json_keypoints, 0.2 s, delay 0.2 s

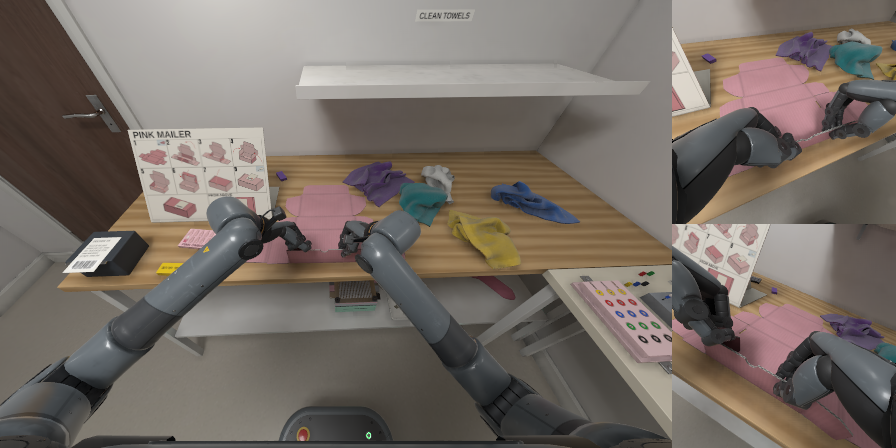R 517 -23 59, -5 34 -94, 99 15 0, 0, tips 17 38 123, 24 52 125, 6 51 124, -13 50 120. L 491 86 78, -27 -53 -81, -95 3 30, 0, tips 39 -61 103, 25 -44 65, 6 -40 65, -18 -109 120. Base. Head 0 46. Camera 130 0 563, 70 0 -72, 0 -100 0
{"right": {"points": [522.7, -64.3, 171.4, 507.1, -24.7, 58.7, 526.9, -21.8, 58.8], "thumb": [17.4, 37.8, 122.9], "index": [23.9, 52.1, 124.5], "middle": [5.6, 51.0, 124.3], "ring": [-12.8, 49.7, 120.1]}, "left": {"points": [523.7, 149.5, 174.7, 481.8, 86.5, 81.0, 500.9, 85.9, 75.0], "thumb": [38.7, -61.2, 103.4], "index": [24.9, -44.4, 64.7], "middle": [5.6, -39.6, 65.4], "ring": [-18.2, -109.1, 120.2]}, "base": [0.0, 0.0, 0.000], "head": [0.000, 0.800]}

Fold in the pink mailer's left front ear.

{"right": {"points": [523.4, -63.5, 175.1, 507.0, -24.5, 62.4, 526.8, -21.5, 62.3], "thumb": [20.0, 61.0, 112.2], "index": [22.9, 38.8, 118.7], "middle": [5.6, 43.4, 120.5], "ring": [-12.8, 48.1, 119.3]}, "left": {"points": [514.8, 159.7, 179.8, 474.6, 89.1, 91.0, 493.9, 87.5, 85.8], "thumb": [37.8, -65.4, 101.1], "index": [24.6, -41.5, 64.7], "middle": [5.6, -39.6, 65.3], "ring": [-17.0, -100.1, 123.4]}, "head": [-0.002, 0.801]}
